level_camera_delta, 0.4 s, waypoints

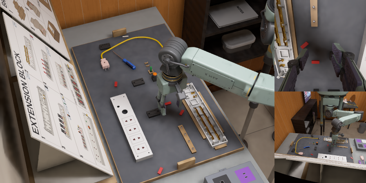R 89 1040 823, 1 100 0, -94 1 -34, 50. Base. Camera 1124, -2 76 65, 100 2 0

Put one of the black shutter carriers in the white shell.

R443519513500500501508 B500500500
